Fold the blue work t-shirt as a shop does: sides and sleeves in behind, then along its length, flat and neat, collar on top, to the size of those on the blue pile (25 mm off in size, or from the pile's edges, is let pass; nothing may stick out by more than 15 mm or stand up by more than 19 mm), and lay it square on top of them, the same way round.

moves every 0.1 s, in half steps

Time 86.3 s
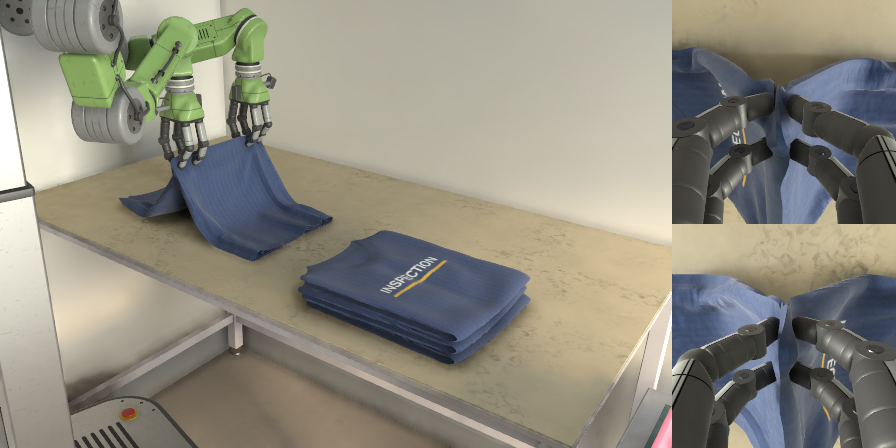C524 R421617609500600500420500560003t518493647i518512647m482509646r482489646e407575535 L452618650500600501580500440004t518507645i518487645m482487646r482508646e377564630

R500456502 L500454500
R500456502 L500454502
R500454502e501464508 L500454502
R500456502e501458506 L500456502
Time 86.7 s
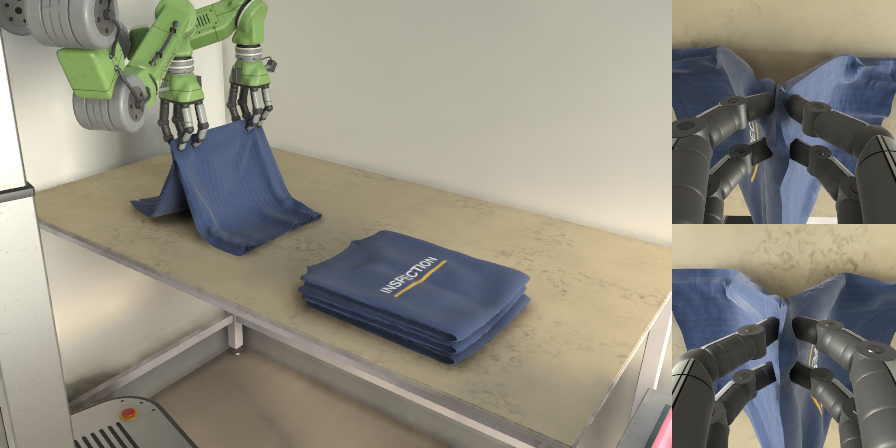C524 R421608609500600500420500560003t518493647i518512647m482509646r482489646e407569537 L452608650500600501580500440004t518507645i518487645m482487646r482508646e379559630

R500456502502498498500e500462502 L500456502
R500456502503498495500 L501456504
R503456504505500495500 L503454506
R503456506505502495500 L505454507
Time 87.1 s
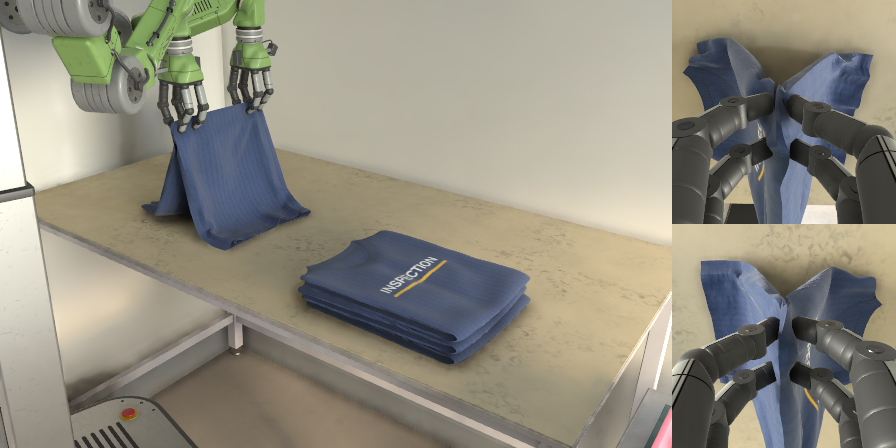C524 R422598610502600503420500559003t518493647i518512647m482509646r482489646e407562537 L453598651500600500580500440004t518507645i518487645m482487646r482508646e380554631

R503460508505500495500 L505460507
R503466506506500497500 L503466506
R503474504504500497500 L501474504
R500482502502500498500 L500480502
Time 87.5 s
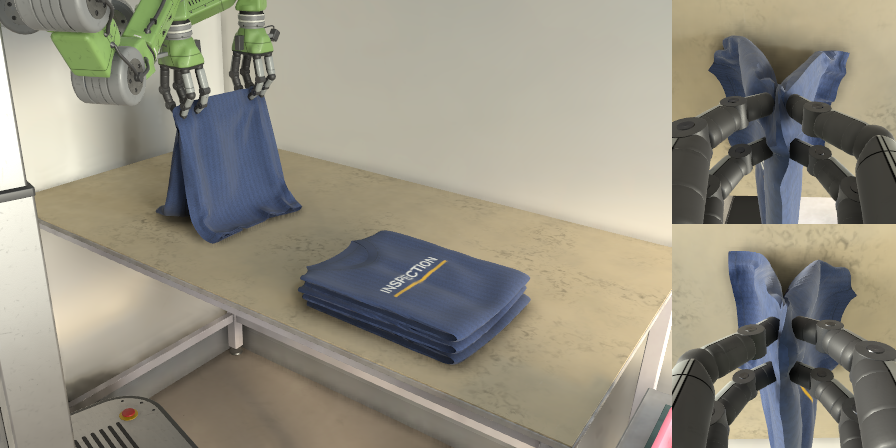C524 R423591612505600506420500560003t518493647i518512647m482509646r482489646e407559538 L454591653500600500580500440004t518507645i518487645m482487646r482508646e382550632

R498490500 L500488502
hold
hold
hold
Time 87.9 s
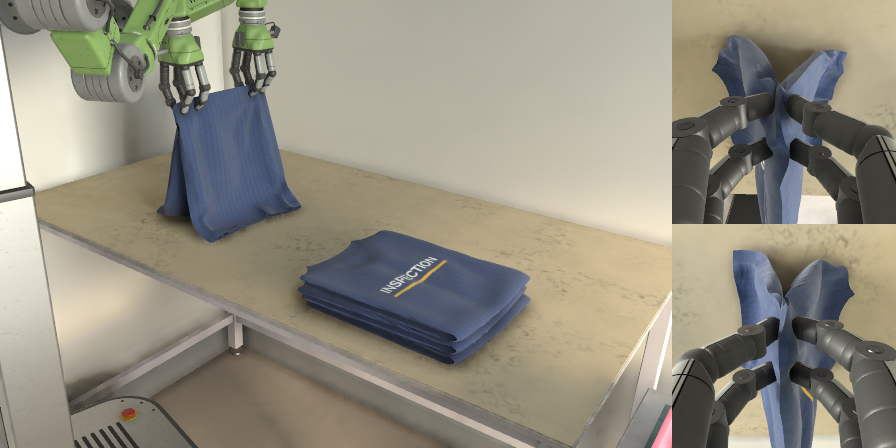C524 R423590612505600506420500560003t518493647i518512647m482509646r482489646e407558538 L454590653500600500580500440004t518507645i518487645m482487646r482508646e383549632

hold
hold
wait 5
R498494500502500498500 L498494500
R498488502504500497500 L500488500
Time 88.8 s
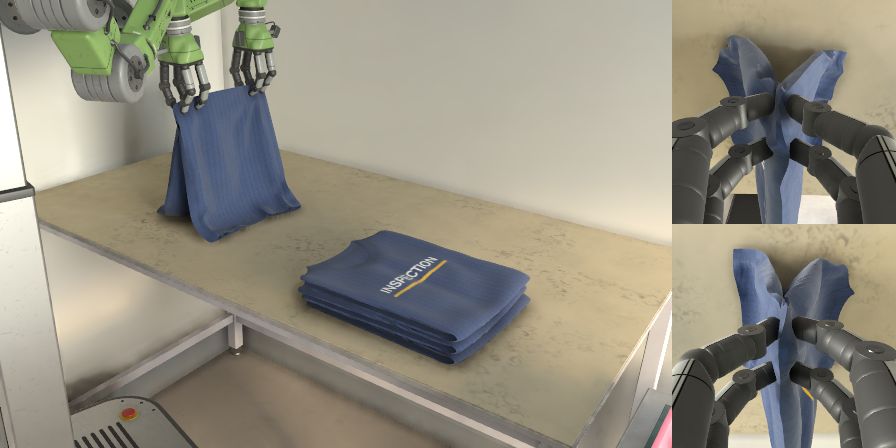C524 R423589612506600507420501559003t518493647i518512647m482509646r482489646e407558538 L454589653500600500580500440004t518507645i518487645m482487646r482508646e383548632

R500480502506500497500 L500480502
R503474504507500495500 L501474504
R503470506509502492500 L503470506e507470505
R503468506509502492500 L505466507
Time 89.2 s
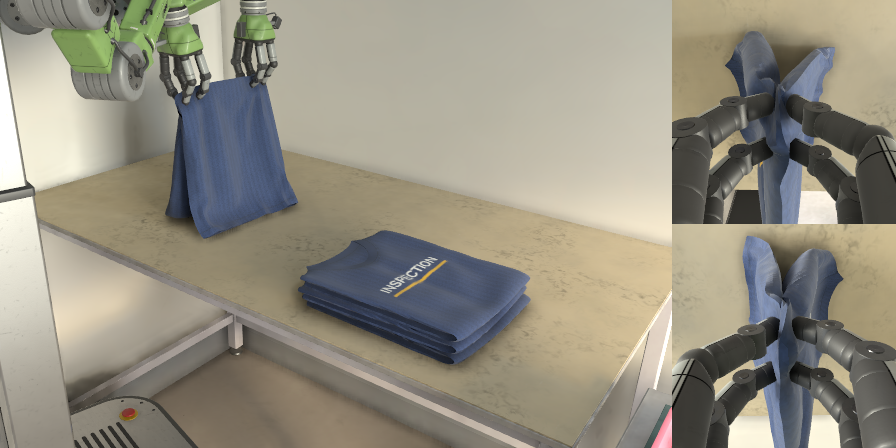C524 R424583613510599513420500560003t518493647i518512647m482509646r482489646e407558538 L455584654500600500580500440004t518507645i518487645m482487646r482508646e384544633

R501466506509500494500 L503464508498500500500
R501466506509500492500 L503464508
R503466508511500492500 L503464508
R503466508511500492500 L503466508
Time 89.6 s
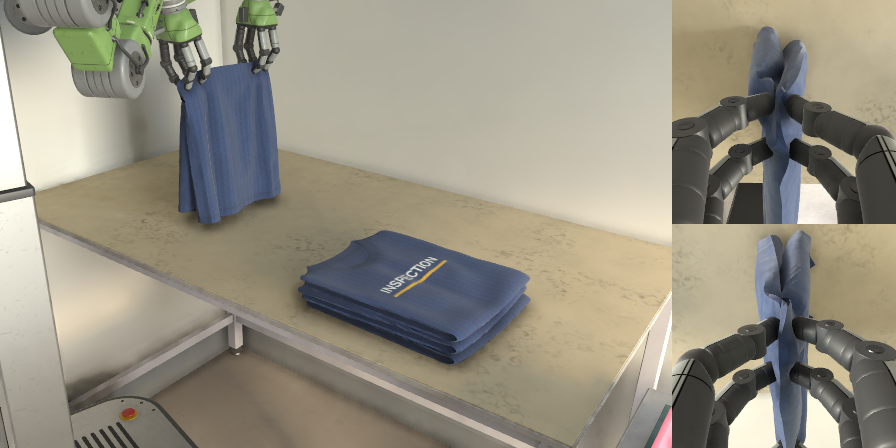C524 R426576615515597520420500560003t518493647i518512647m482509646r482489646e408557538 L456576656500600499580500440004t518507645i518487645m482487646r482508646e386538634

R505466505509500492500 L505464507
R505466505509500492500 L505466507
R503466508511500492500 L505466507
R503466508511500492500 L504466510
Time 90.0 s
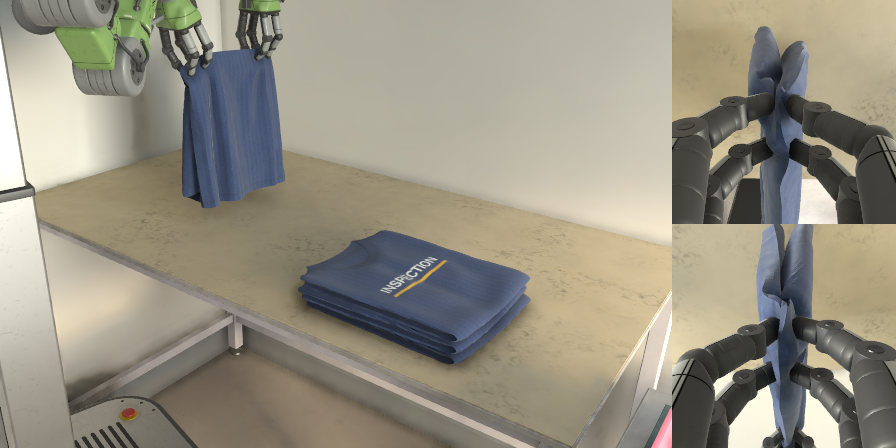C524 R427569617520594527420500560003t518493647i518512647m482509646r482489646e408556539 L458569658500600499580500440004t518507645i518487645m482487646r482508646e388532635

R503466508509500492500 L504464510
R503468508509500492500 L506466509
R503470508509500492500 L505470507
R503474506509500494500 L503472508
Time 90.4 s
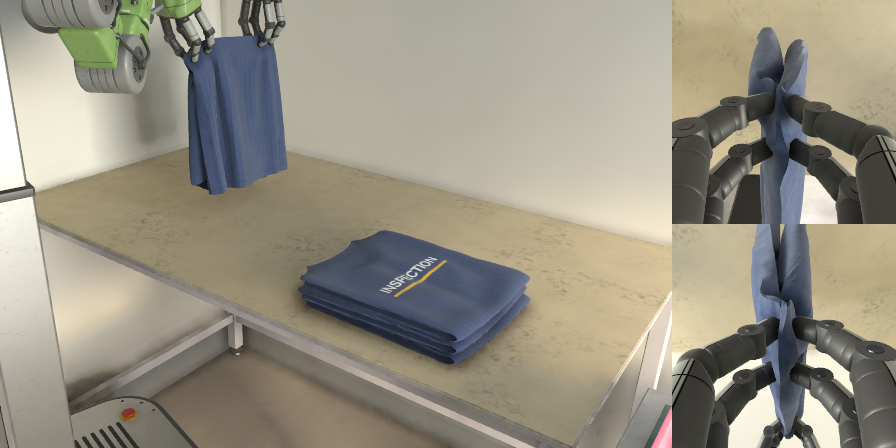C524 R429562619525591533420500560003t518493647i518512647m482509646r482489646e408555540 L459562660500600499580500440004t518507645i518487645m482487646r482508646e390526637

R501480504507500495500 L501478506
R500486502 L500486502
L500492500
hold
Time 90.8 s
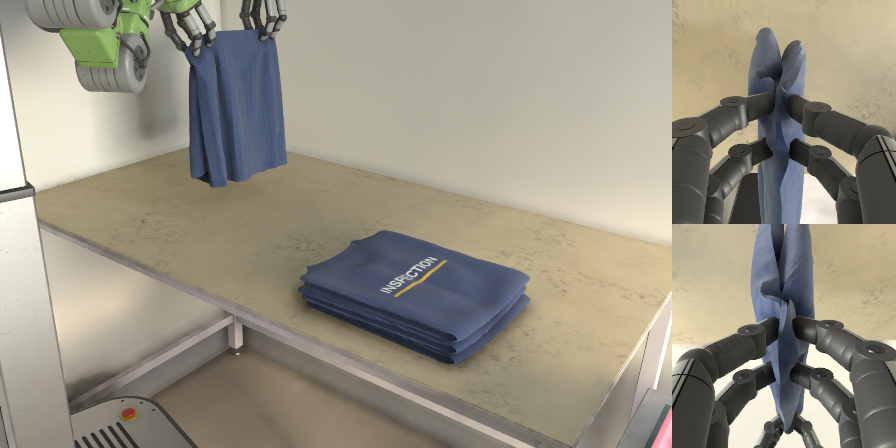C524 R429560620526590535420500560003t518493647i518512647m482509646r482489646e408555540 L460560661500600500580500440004t518507645i518487645m482487646r482508646e391523637

hold
hold
hold
R496496499
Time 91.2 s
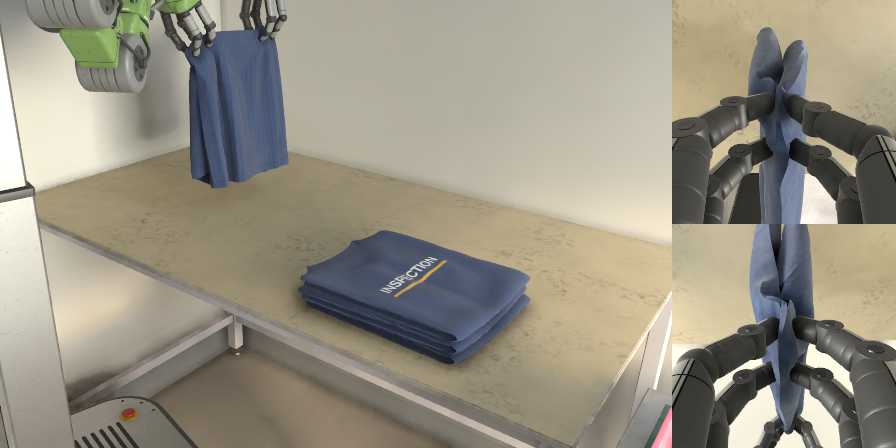C524 R429560620526590535420500560003t518493647i518512647m482509646r482489646e408555540 L460560661500600500580500440004t518507645i518487645m482487646r482508646e391523637

hold
hold
hold
hold
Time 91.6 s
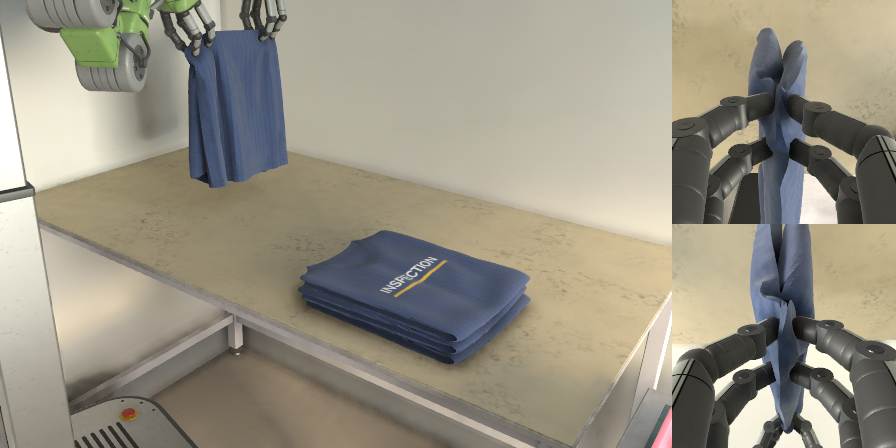C524 R429560620526590535420500560003t518493647i518512647m482509646r482489646e408555540 L460560661500600500580500440004t518507645i518487645m482487646r482508646e391523637

hold
B499495500
B498487500
L499498496 B498478500
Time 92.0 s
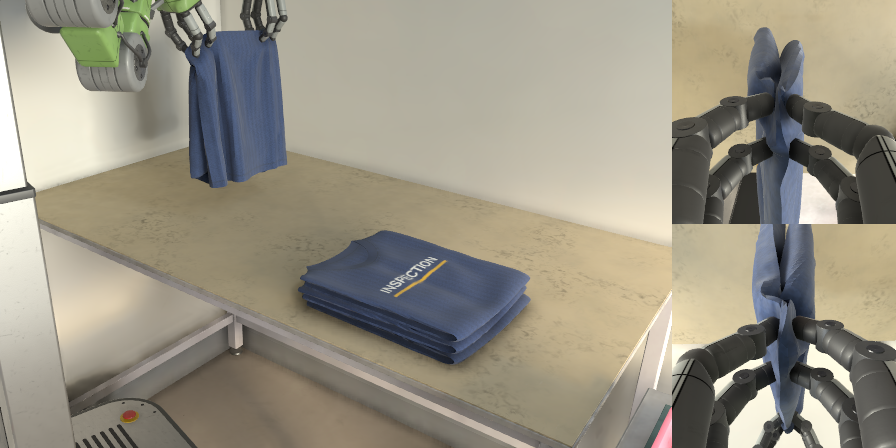C524 R430560618527590535420501560003t518493647i518512647m482509646r482489646e409555538 L461560659500600499580499440004t518507645i518487645m482487646r482508646e393523635

B497470500
B495462500
B494455500
R501498492502500500500 B494450500
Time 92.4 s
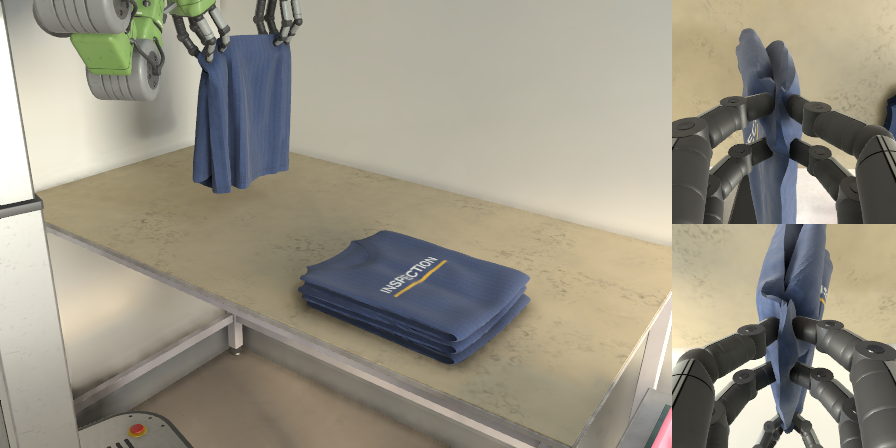C524 R440560602526590535420500560003t518493647i518512647m482509646r482489646e418555525 L471560643500600499580500440004t518507645i518487645m482487646r482508646e401523621

R497498496 B494446500
B493443500
B493441500
B493440500
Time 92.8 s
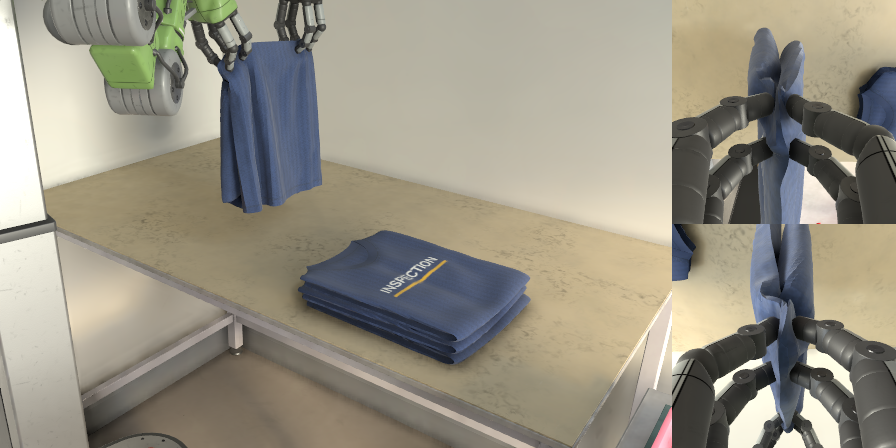C524 R453560581526590535420500560003t518493647i518512647m482509646r482489646e431555504 L484560622500600499580500440004t518507645i518487645m482487646r482508646e414523601

B493440500
B493442500
B493445500
B494450500
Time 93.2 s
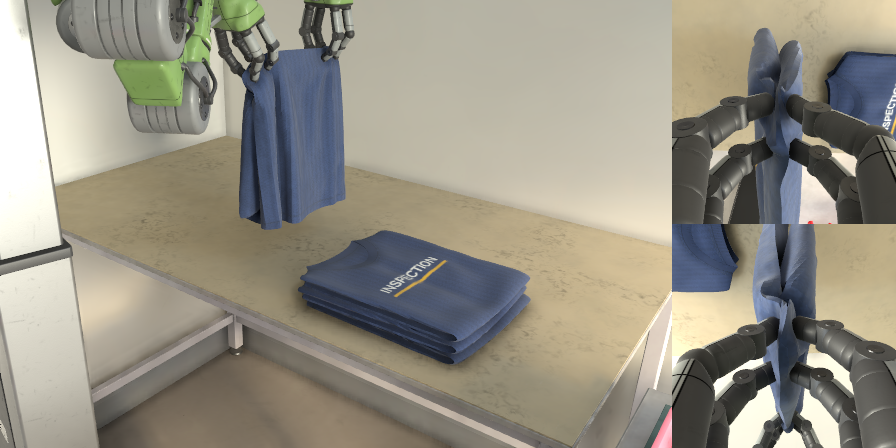C524 R467560558526590536420500560003t518493647i518512647m482509646r482489646e444555482 L498560599500600500580500440004t518507645i518487645m482487646r482508646e428523579

L494498503500500498500 B495455500
B496462500
B496469500
L495500505 B497477500
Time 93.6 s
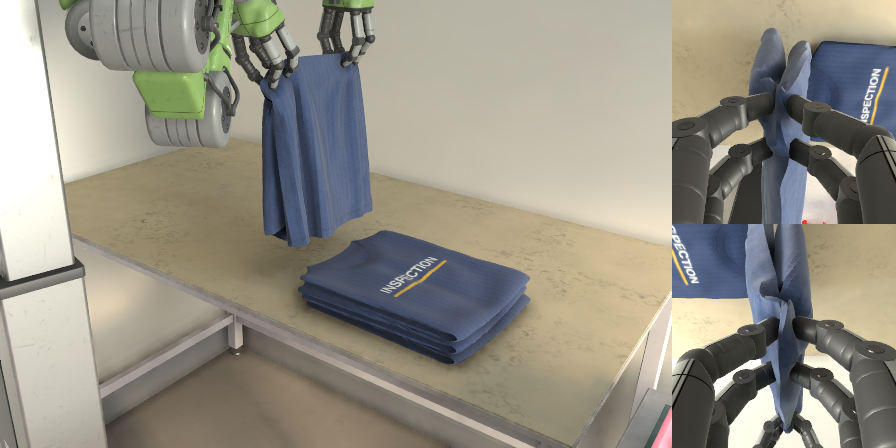C524 R475560545526590535420500560003t518493647i518512647m482509646r482489646e454555467 L506560586500600500580500440004t518507645i518487645m482487646r482508646e437524564

B498485500
hold
hold
hold
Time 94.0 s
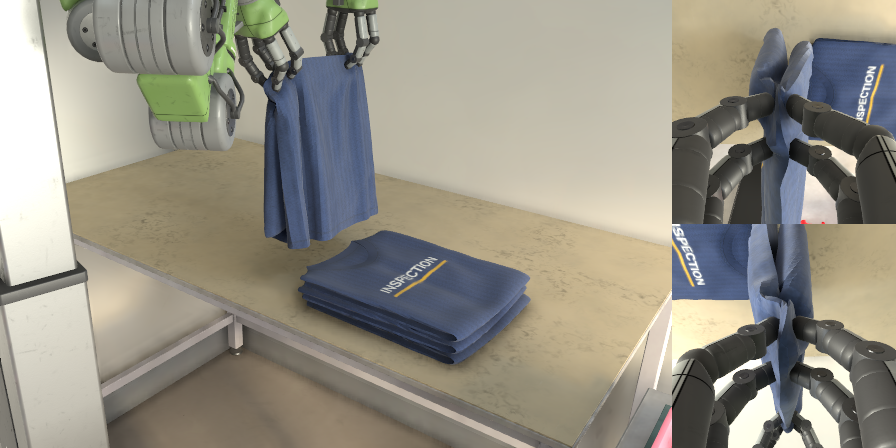C524 R476560543526590535420500560003t518493647i518512647m482509646r482489646e456555464 L507560584500600500580500440004t518507645i518487645m482487646r482508646e439524561

hold
hold
hold
hold
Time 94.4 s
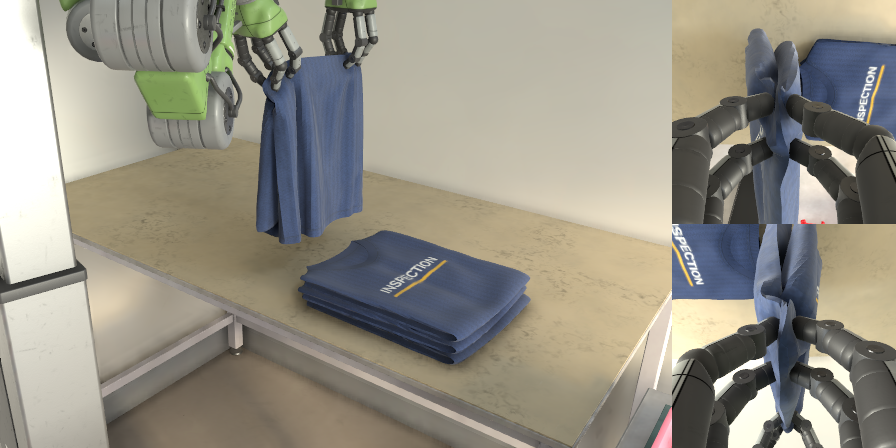C524 R476560544526590535420500560003t518493647i518512647m482509646r482489646e456555464 L507560584500600500580499440004t518507645i518487645m482487646r482508646e439524561

hold
hold
hold
hold
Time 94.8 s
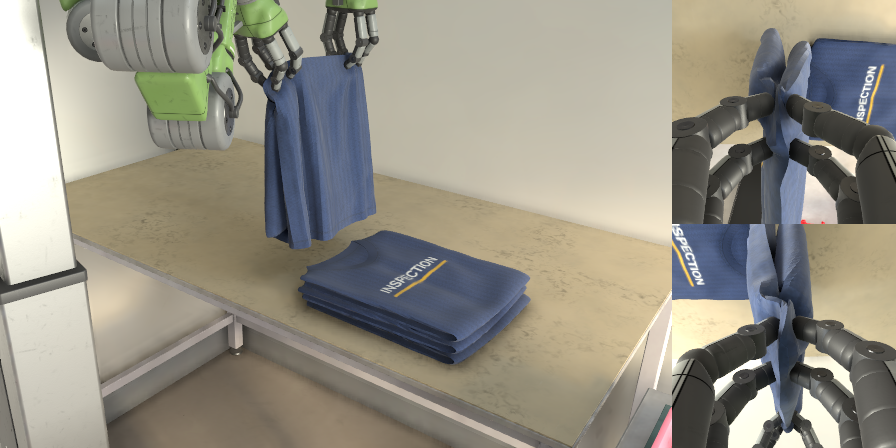C524 R476560543526590535420500560003t518493647i518512647m482509646r482489646e456555464 L507560584500600500580500440004t518507645i518487645m482487646r482508646e439524561

hold
hold
hold
hold
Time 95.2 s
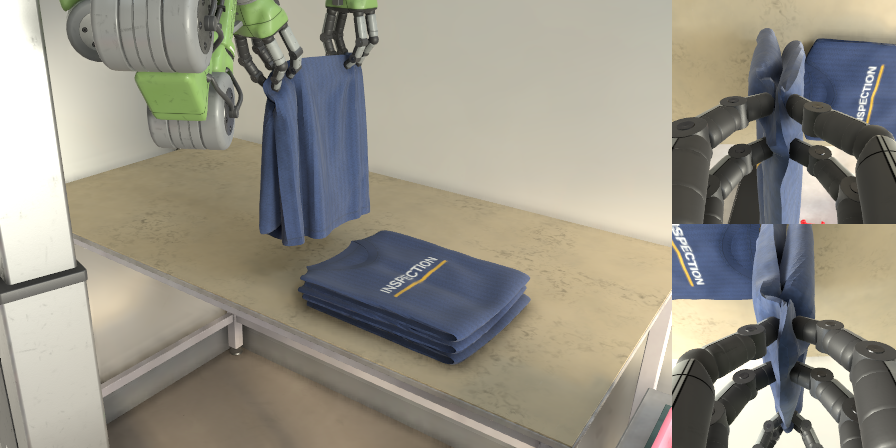C524 R476560543526590535420500560003t518493647i518512647m482509646r482489646e456555464 L507560584500600500580500440004t518507645i518487645m482487646r482508646e439524561

hold
hold
hold
hold
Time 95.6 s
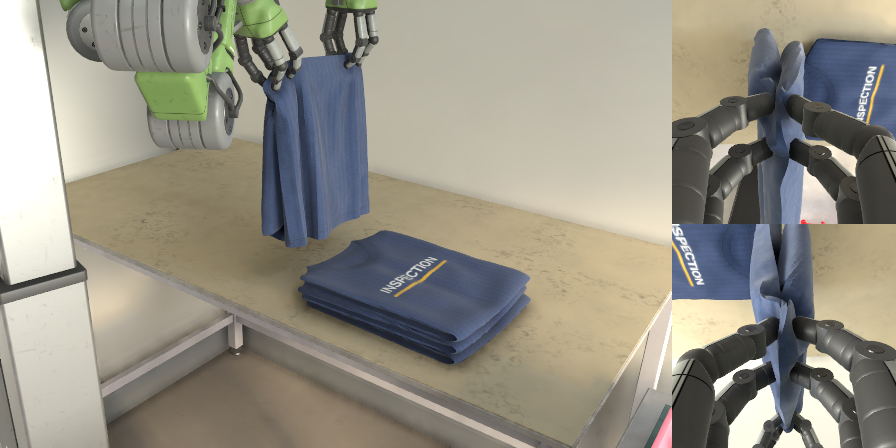C524 R476560543526590535420500560003t518493647i518512647m482509646r482489646e456555464 L507560584500600500580500440004t518507645i518487645m482487646r482508646e439524561

hold
hold
hold
hold
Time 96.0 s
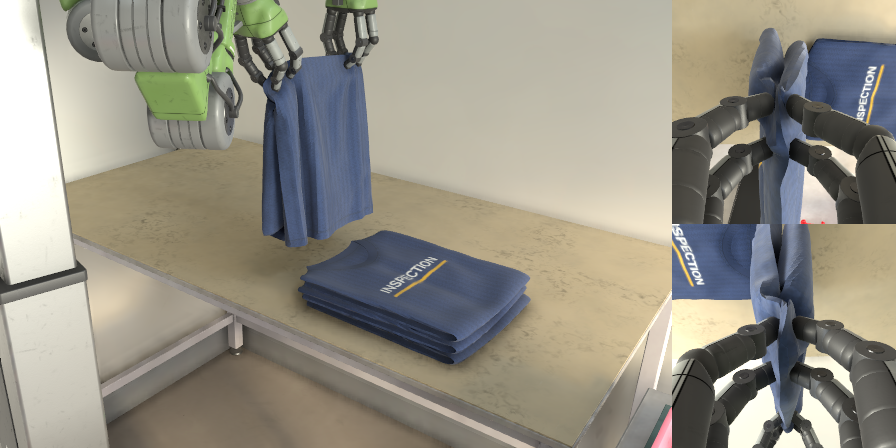C524 R476560543526590535420500560003t518493647i518512647m482509646r482489646e456555464 L507560584500600500580500440004t518507645i518487645m482487646r482508646e439524561

hold
hold
hold
hold
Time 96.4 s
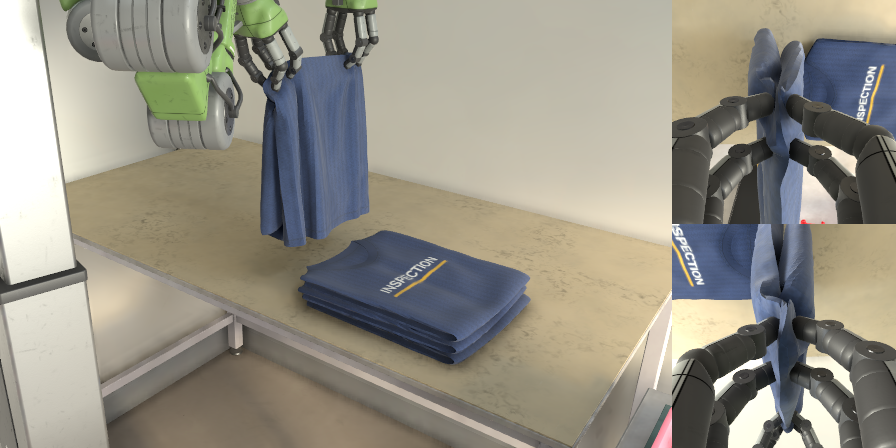C524 R476560543526590535420500560003t518493647i518512647m482509646r482489646e456555464 L507560584500600500580500440004t518507645i518487645m482487646r482508646e439524561

hold
hold
hold
hold
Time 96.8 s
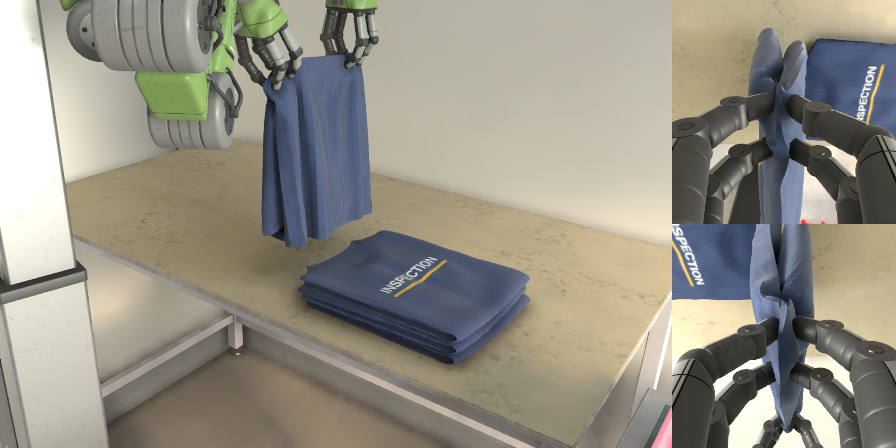C524 R476560543526590535420500560003t518493647i518512647m482509646r482489646e456555464 L507560584500600500580500440004t518507645i518487645m482487646r482508646e439524561

hold
hold
hold
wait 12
R498496500 L498496500
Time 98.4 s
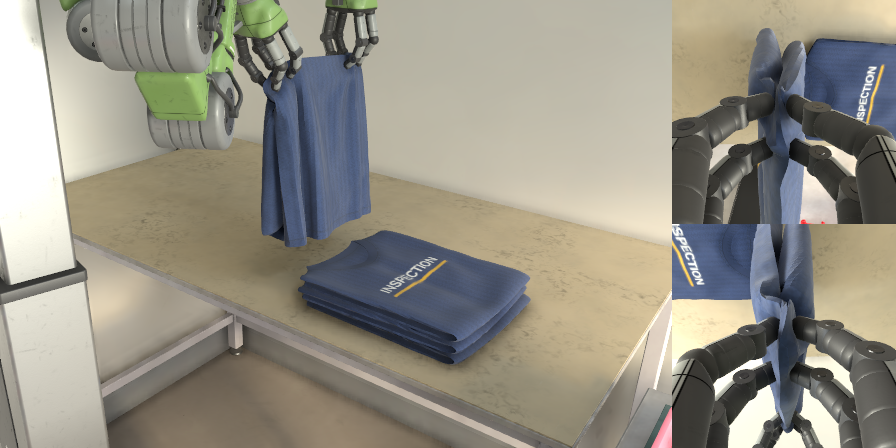C524 R476560543526590535420500560003t518493647i518512647m482509646r482489646e456555464 L507560584500600500580500440004t518507645i518487645m482487646r482508646e439524561

R498494500 L496494501 B500501499
R498496500 L496494503 B499501498
R496498503500498500500 L495498507500498500500 B498501496
R497498507 L493498509500496500500 B498501494
